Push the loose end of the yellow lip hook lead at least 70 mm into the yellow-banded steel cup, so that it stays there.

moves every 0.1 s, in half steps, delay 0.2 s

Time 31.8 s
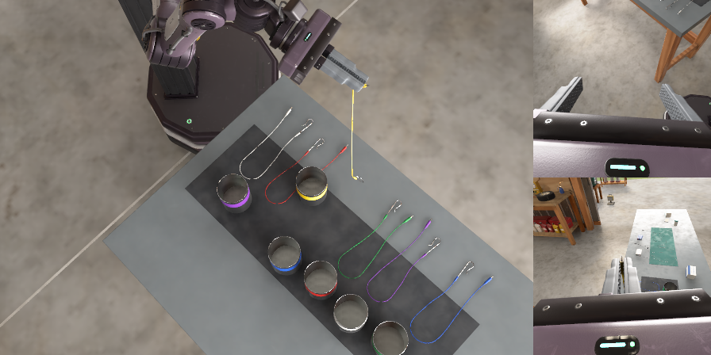C568 R518719382581529450448500415005e425761430 L518792563523568430403522490110e464772670

R436486512492500484500
R438488512492500486500
R448492510492500488500
R460494508494500492500
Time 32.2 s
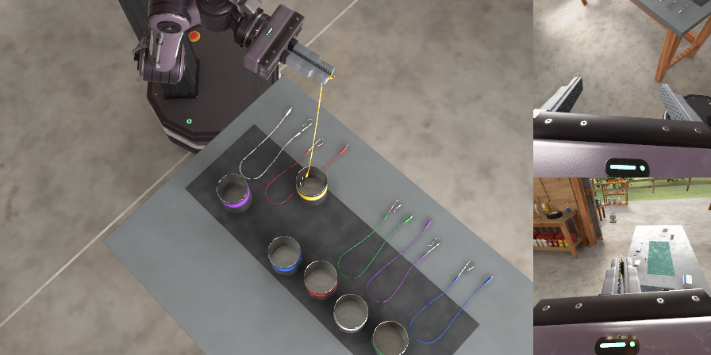C568 R504716385584517449448500415005e418772427 L518792563523568430403522490110e464772670

R478494506
R492496504
hold
hold
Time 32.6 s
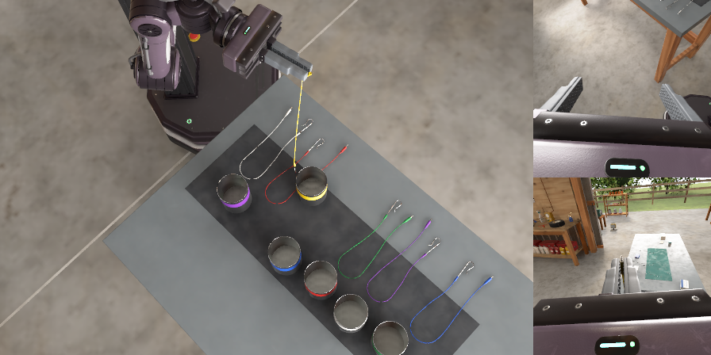C568 R499716385585513448448500415005e416775427 L518792563523568430403522490110e464772670

hold
hold
hold
hold
